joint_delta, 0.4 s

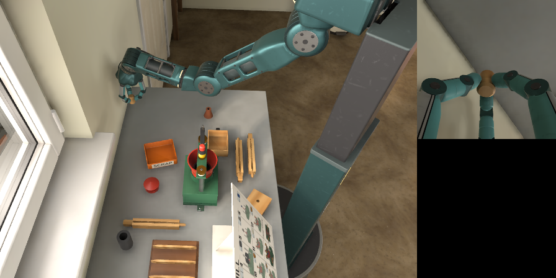R joints -22 41 58 -28 -67 -130, 638 172 97, 6 4 -100, -92 40 -4, 17, tips 0 -17 152, 14 8 151, -15 9 153. Torso joints 677. Base. Camera -189 758 1042, 38 -50 -78, -78 -63 3

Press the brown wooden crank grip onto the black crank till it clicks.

R500500502501498498485t500522488i475486483m530485480 T544 B500500500
